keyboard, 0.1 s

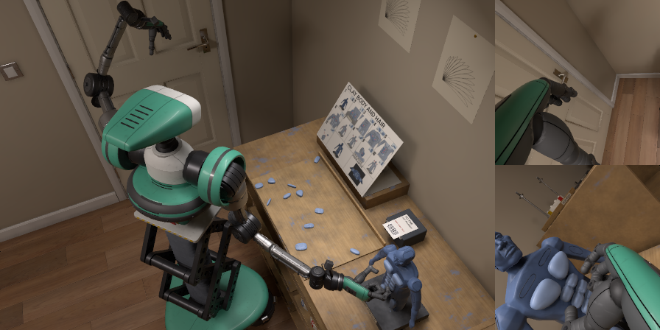R 335 1421 737, 92 1 39, 39 3 -92, 33, tips 16 13 109, 16 80 109, 7 44 69, -10 41 60, -22 40 54. L -437 1004 1580, 0 100 0, -47 0 -88, 96, tips 15 12 123, 21 -106 124, 4 -106 125, -13 -107 122, -28 -104 102. Base. Camera 1633, -6 74 67, 100 9 0

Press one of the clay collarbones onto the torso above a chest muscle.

R> a7 r1 w6 k3 q4 x5
